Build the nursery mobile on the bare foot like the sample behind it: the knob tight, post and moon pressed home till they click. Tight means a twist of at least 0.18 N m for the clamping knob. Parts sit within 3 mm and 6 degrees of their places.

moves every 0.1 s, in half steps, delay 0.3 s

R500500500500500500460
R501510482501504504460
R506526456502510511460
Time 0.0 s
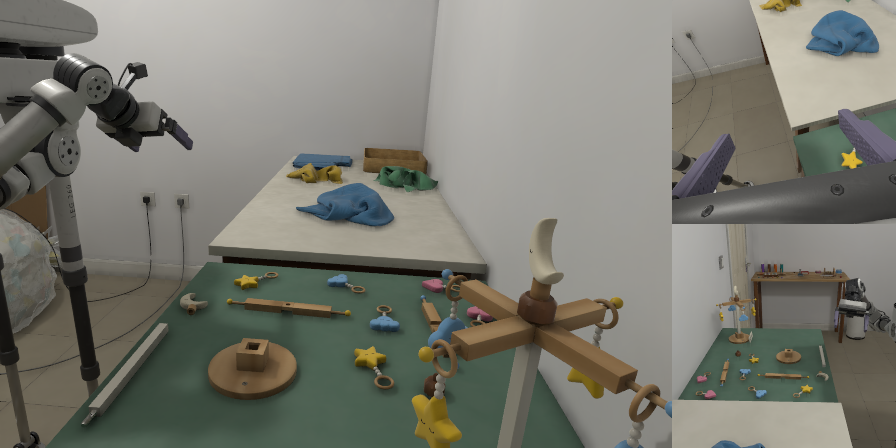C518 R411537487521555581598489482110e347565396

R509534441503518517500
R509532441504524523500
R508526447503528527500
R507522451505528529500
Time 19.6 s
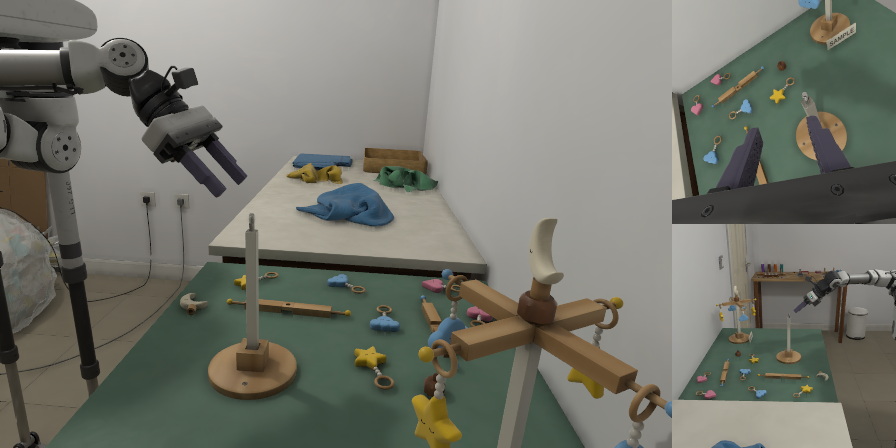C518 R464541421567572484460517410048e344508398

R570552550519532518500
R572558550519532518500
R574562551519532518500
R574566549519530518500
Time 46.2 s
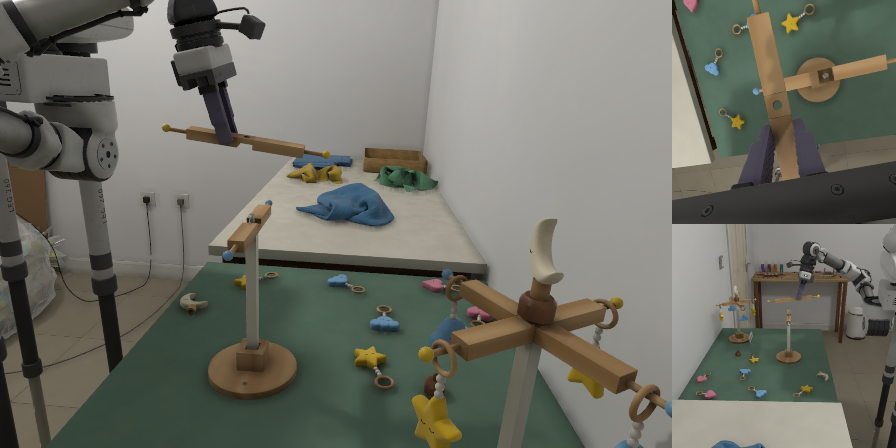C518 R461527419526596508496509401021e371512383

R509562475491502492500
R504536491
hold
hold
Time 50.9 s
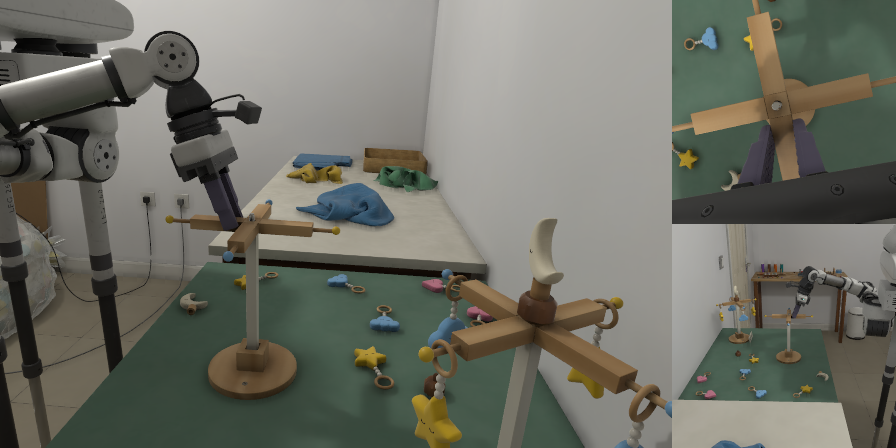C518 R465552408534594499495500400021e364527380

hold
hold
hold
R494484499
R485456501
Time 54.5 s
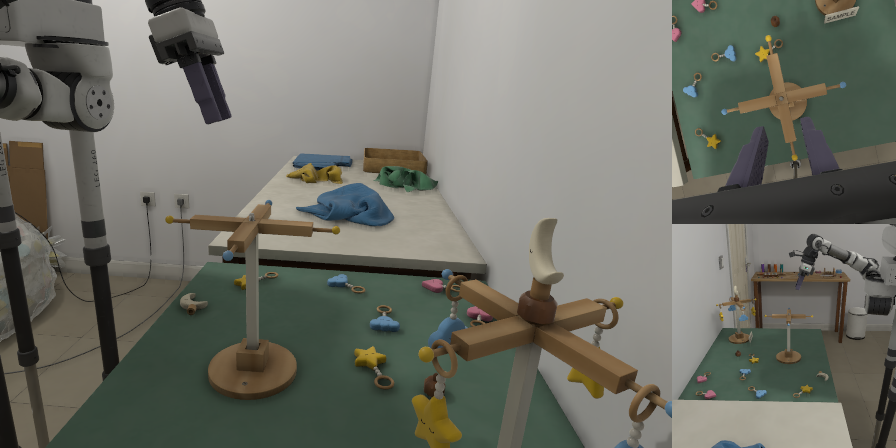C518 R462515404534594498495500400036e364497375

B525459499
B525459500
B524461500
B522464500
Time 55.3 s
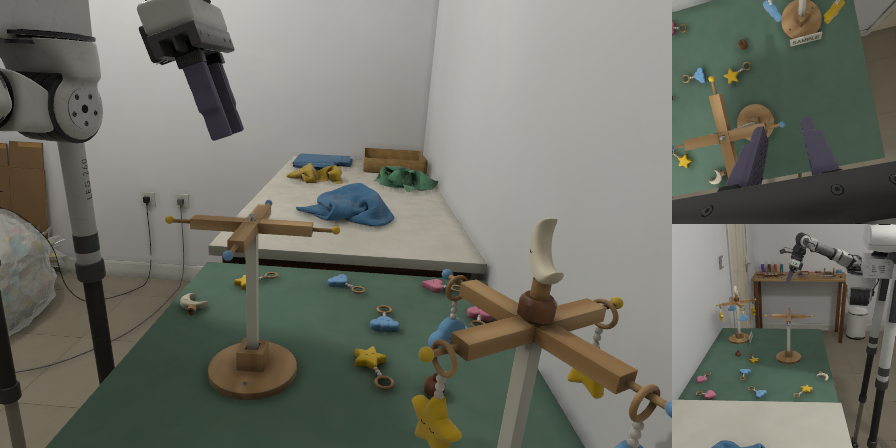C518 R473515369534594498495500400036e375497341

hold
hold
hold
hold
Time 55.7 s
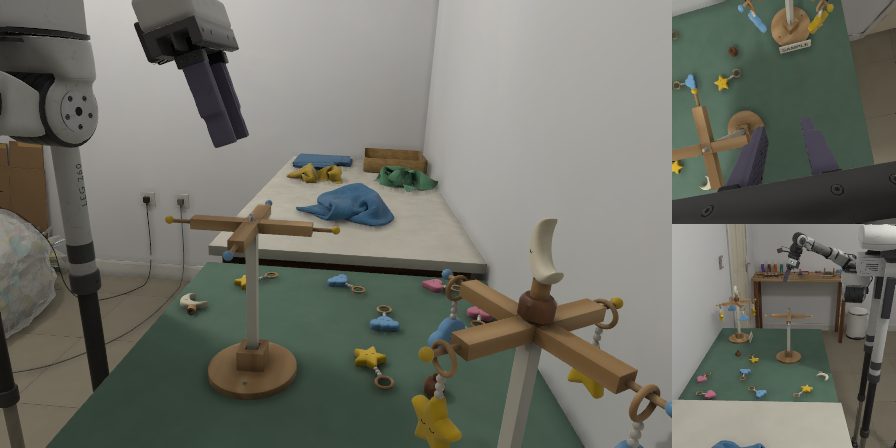C518 R475515362534594499495500400036e377497335

hold
hold
R504502501500498500522
R528518503503492505500
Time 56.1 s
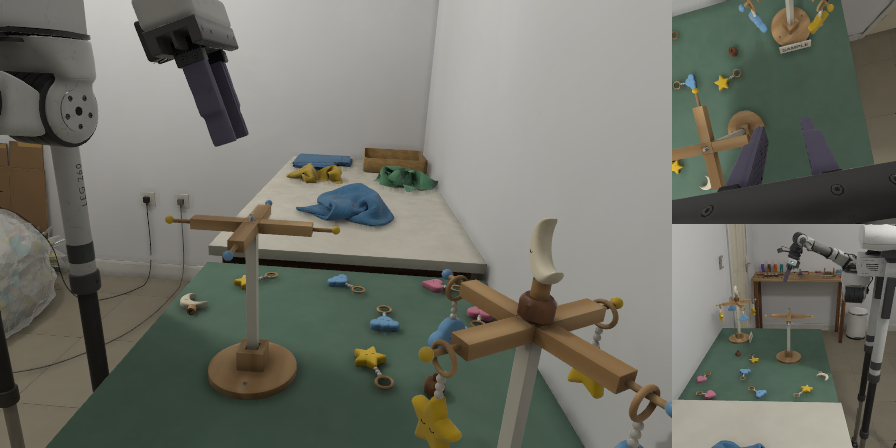C518 R475515362534594498495500400036e377497336

R555536509508484512500
R574550528510478520500
R574556551509478526500
R566554570507478530500
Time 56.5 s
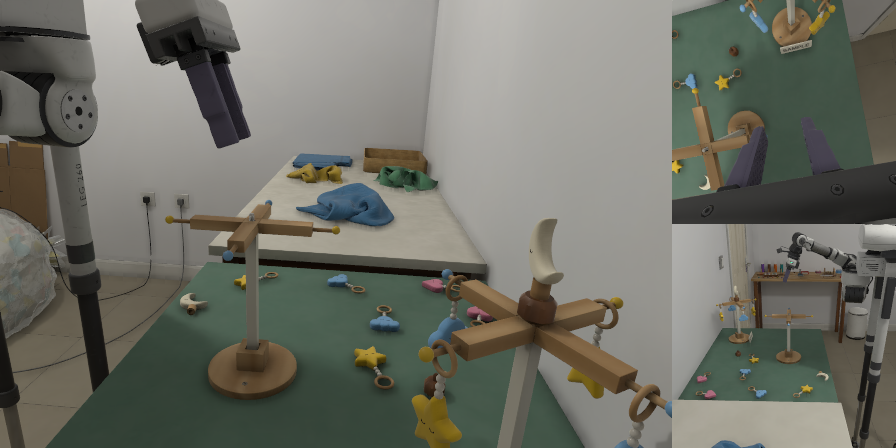C518 R478517363532595501498502400052e383497335

R558552578504478531500
R549552583500476531500
R543552584498476530500
R539550585496474530500e612474544
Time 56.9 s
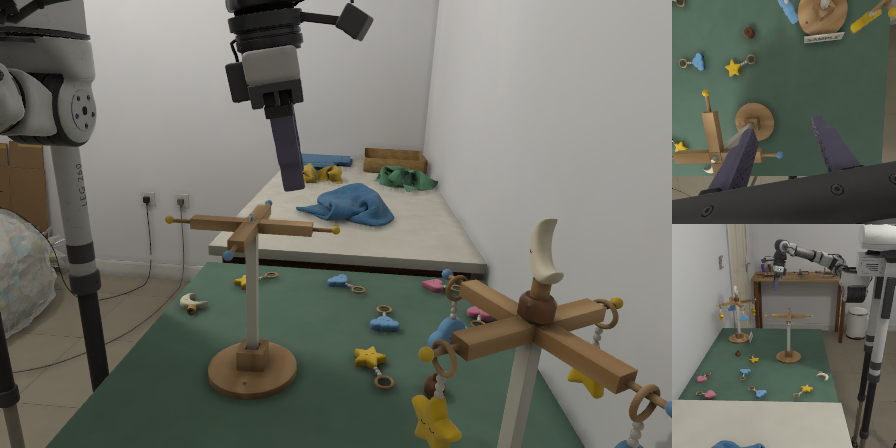C518 R492528374513599510513509401058e408496336

R535548584497472528500e608474551
R531548583495472526500
R527550581495470524500
R526554576496468522500e592500562
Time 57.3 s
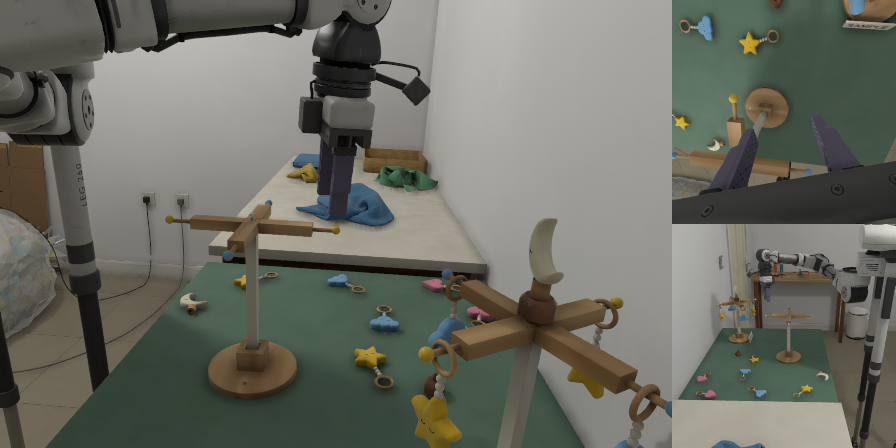C518 R501539391489599509528512405058e431492344

R527558570498466520500e583502565
R529562563501464516500
R531568553504462513500e567530556
R536574533507462505500e550522546
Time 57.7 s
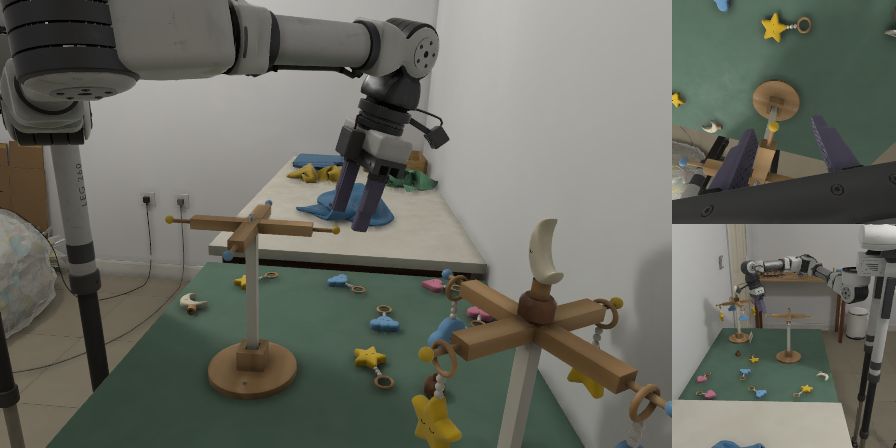C518 R506549407471596501546515413058e451493357

R542576516512462500500e536528533
R548576493513464494500
R554576476514466489500
R557572456514468482500
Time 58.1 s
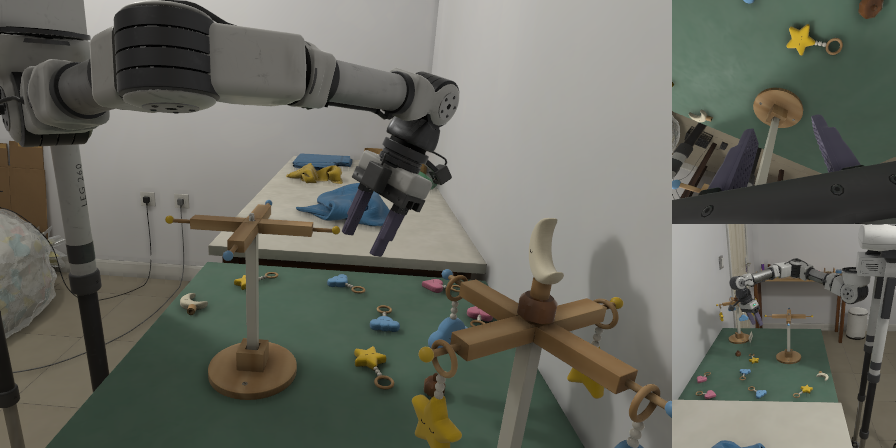C518 R513564417464593495566522428058e462499367

R558568444514468480500
R556562431510468478500
R557558425509470475500
R557554425505472473500
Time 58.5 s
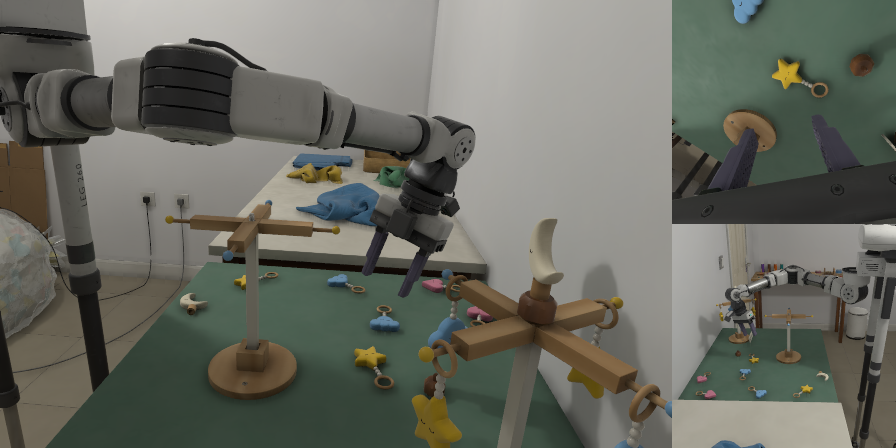C518 R524579411473596497583522449058e463508366

R555550437503474472500
R546544464503478476500
R536538493501484484500
R522522504500492490500
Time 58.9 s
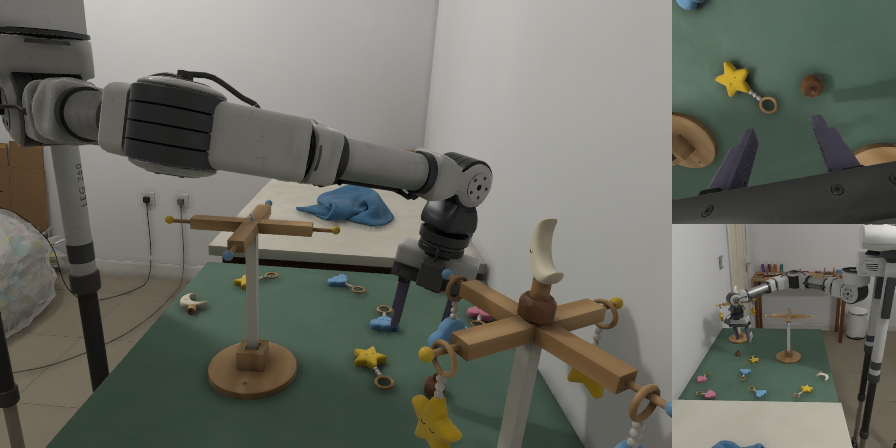C518 R536591397490599499594509469058e460515362

R507508503
hold
hold
R501524515
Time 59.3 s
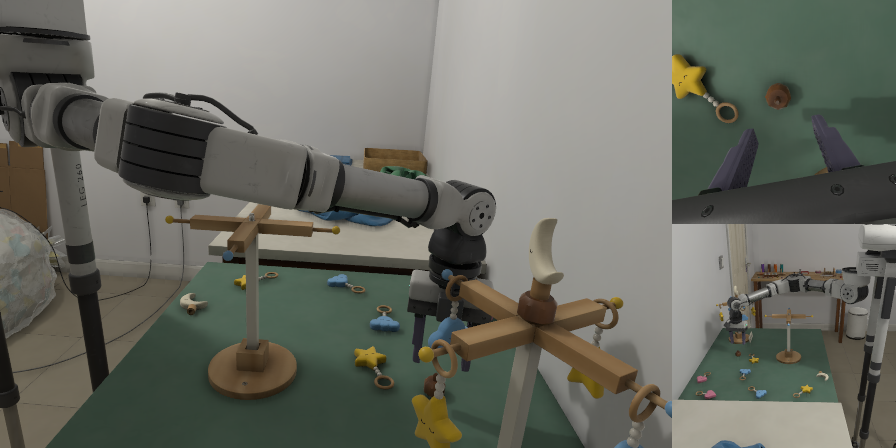C518 R542597395500600500598500478058e460518362

R501546527
R501558529502502502500
R501552518
R500546510500500500500
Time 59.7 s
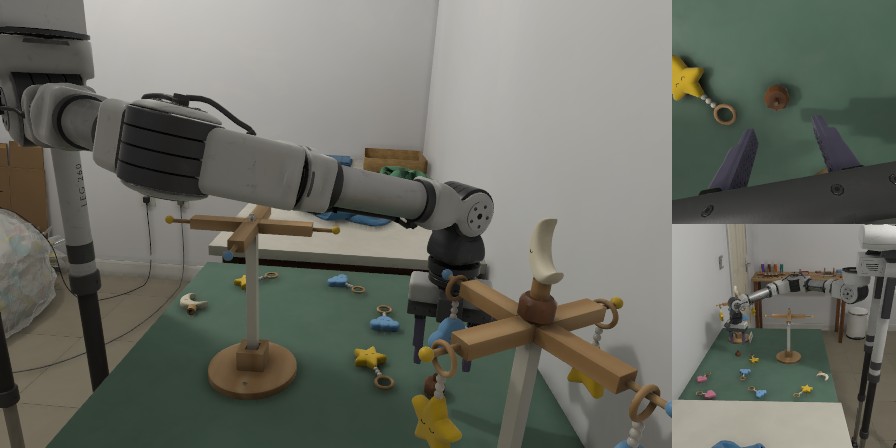C518 R542600396500600500597500478058e461520363

R499538506
R500522502
hold
hold
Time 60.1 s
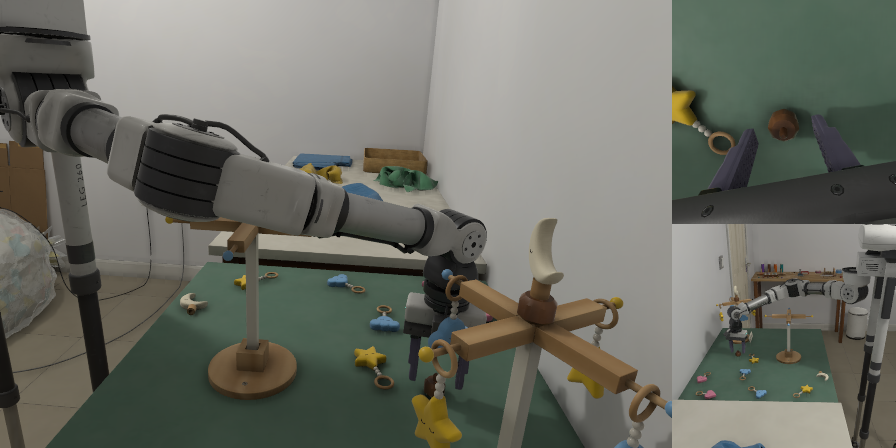C518 R542610400500600500597500477058e462526366

R500500500500500500460
R500500500500500500460
R500500500500500500460
hold
R500500500500500500460
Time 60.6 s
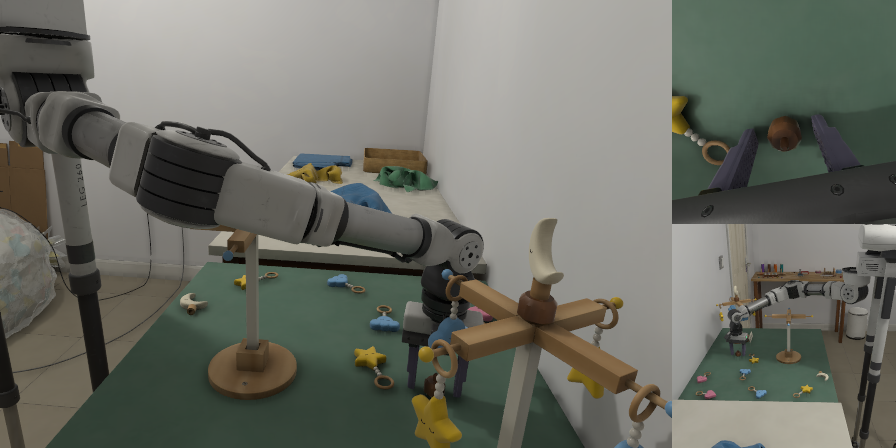C518 R542612400500600500597500477058e462526366

R500500500500500500460
hold
hold
hold
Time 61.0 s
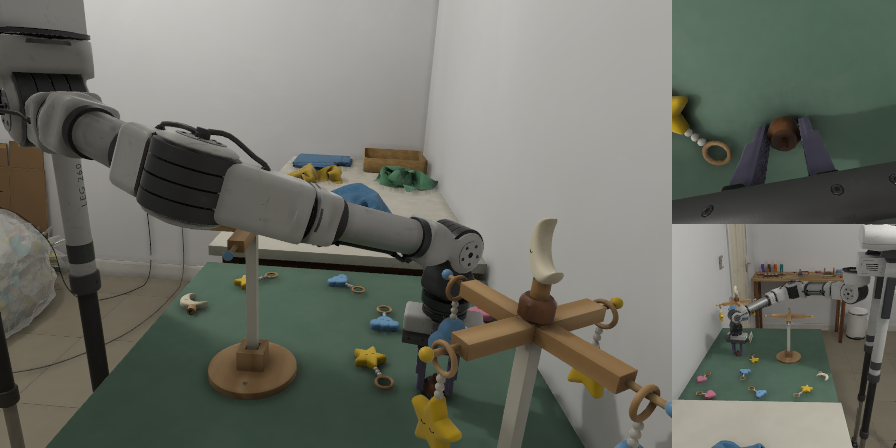C518 R542612400500600500597500477031e462526366

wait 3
R496466497
R491434492500498500500
R479410484500488498500
R466408477500476498500
R455408471498468498500
R448412472498464498500
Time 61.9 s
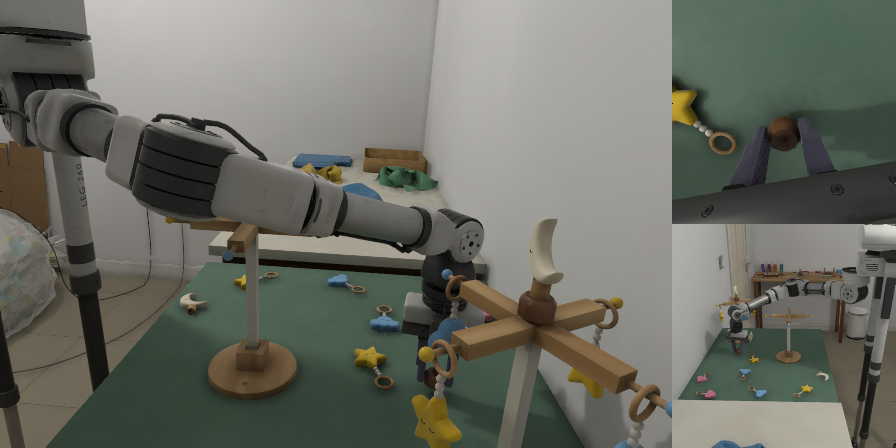C518 R541604399500600500598500478031e460520362

R440416474498464498500
R435416475500464498500
R430418481500464498500
R428418484498466500500
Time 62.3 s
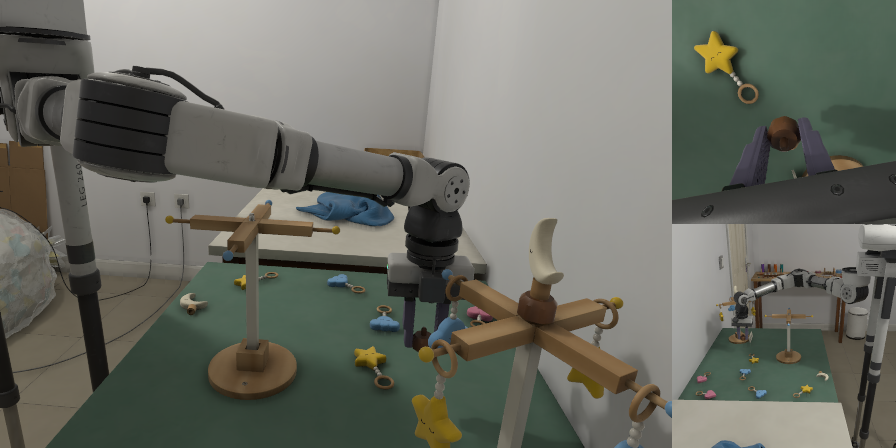C518 R531585393503600499600497501031e448508352

R427420490498466500500
R425422496498466502500
R422424501500468502500
R421424507500468502500e436470482
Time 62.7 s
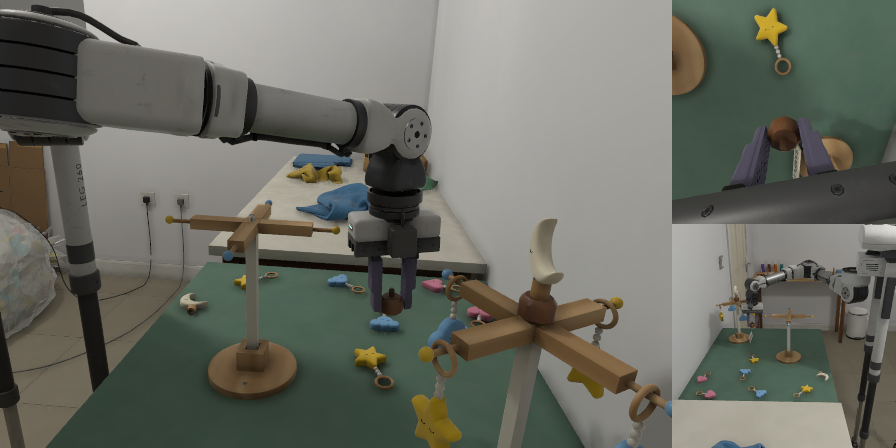C518 R517568389505600499597495525031e434498344

R420424513500468502500
R421428521499466504500
R419432529499466504500
R419436537499464504500
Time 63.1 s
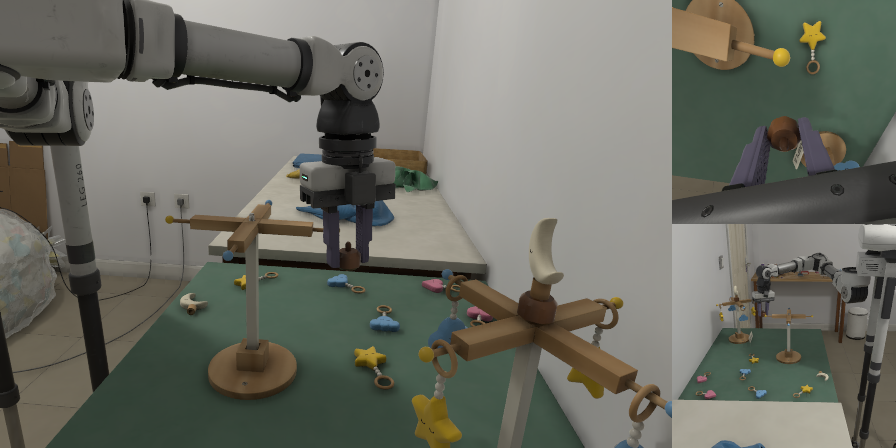C518 R501553390506600499588495547031e421491340

R422446546499462504500
R427458551501462506500
R436480555500464508500
R447502553500468508500
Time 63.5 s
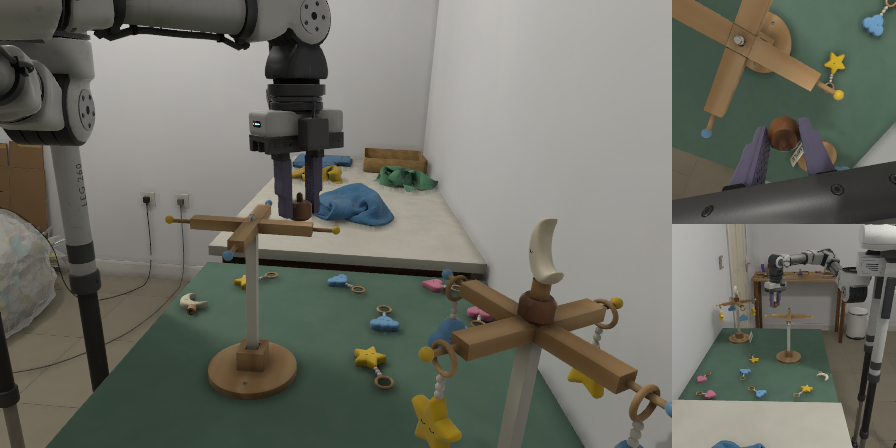C518 R485539395504600499574497567031e411486339

R466526540501480504500
R483538525502492502500
R496528511
R499512504
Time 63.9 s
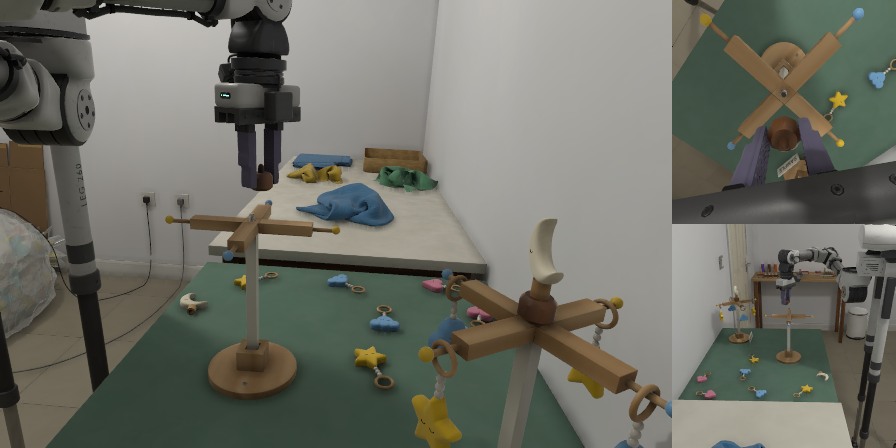C518 R472536406500600499556501583031e412486339

hold
R500500500
R500502500
R500512500500498500500
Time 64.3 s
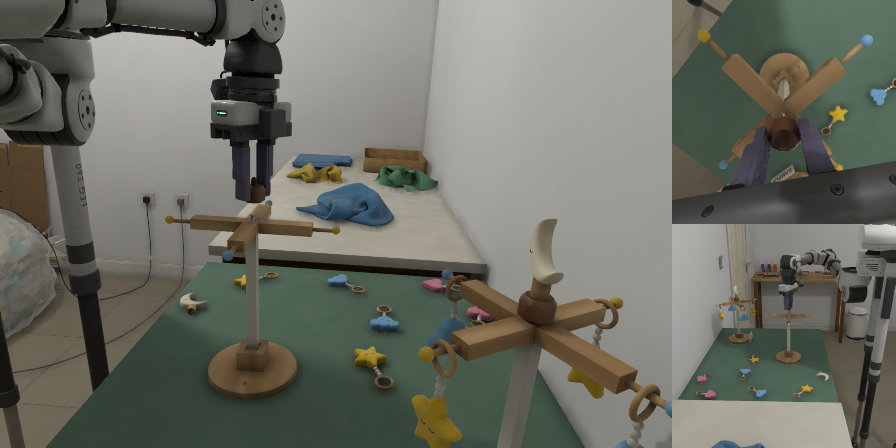C518 R471541408500600500554500584031e413488339

R498522502
R498522502
R500518500
R500510500
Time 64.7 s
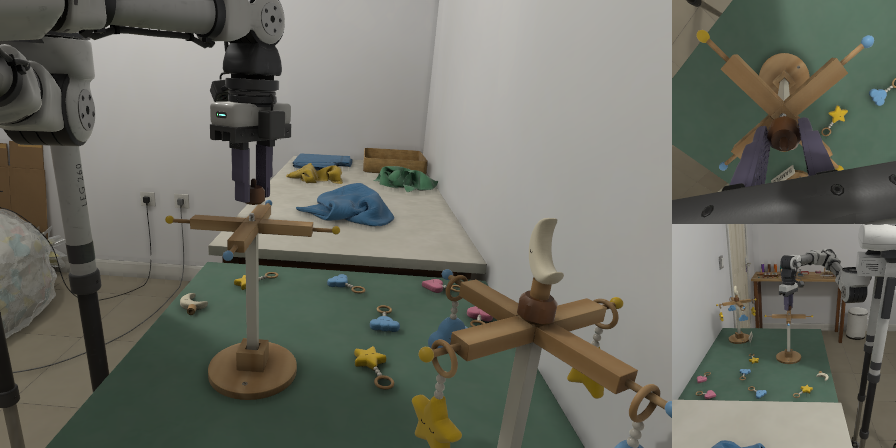C518 R471543408500600500554500584031e413489339

R500506502
R498504502
R498504500
R498504498
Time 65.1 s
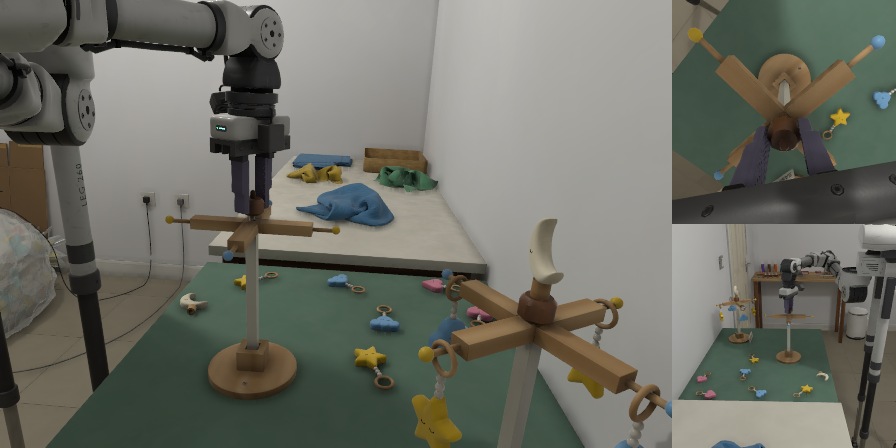C518 R471546408500600500554500584031e413490338

R500504498
R502506498
R502506500
R500510500
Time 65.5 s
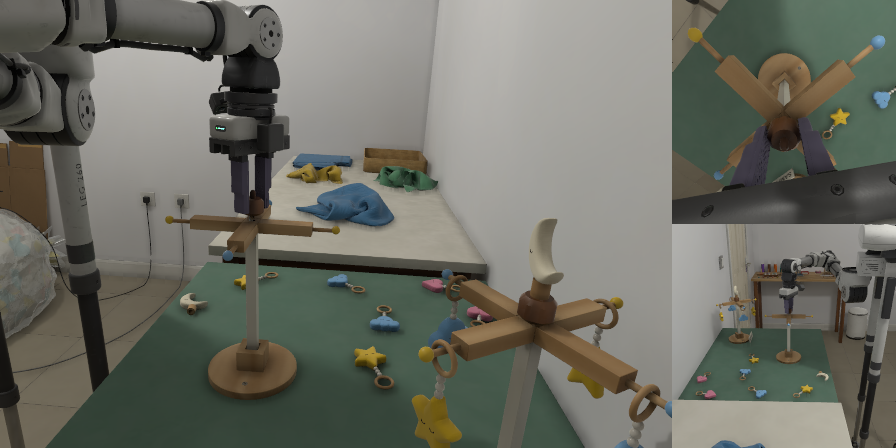C518 R471546408500600500554500584031e413490338

R500514500
R500516500
hold
hold
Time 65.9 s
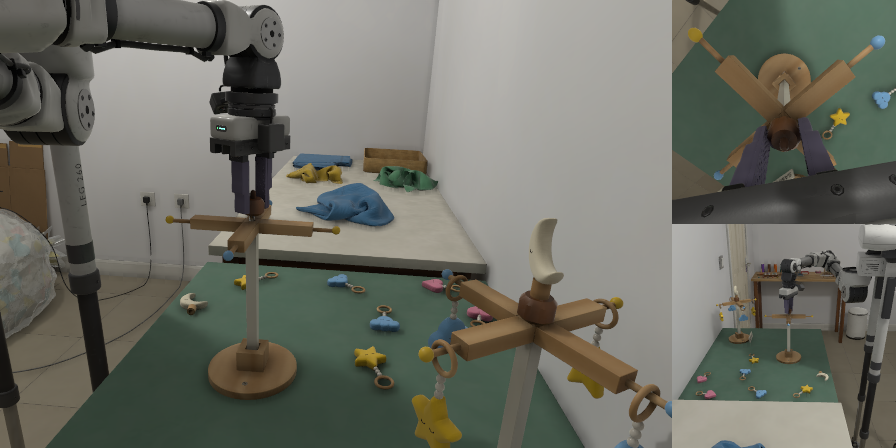C518 R471546408500600500554500584032e413490338

hold
R500500500500544500500
R500500500500590498500e486456511
R500500500500614498500e488468508
